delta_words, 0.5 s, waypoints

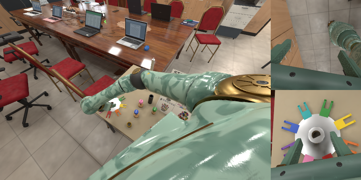R -180 601 338, 23 83 51, 91 0 -41, 65. L -476 111 -275, 0 100 0, 80 0 60, 110. Base. Head -37 53. Camera 1424, 0 79 61, 100 0 0

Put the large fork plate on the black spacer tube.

R right 6 down 22 away 12 tipaway 0 L right 0 B500500500
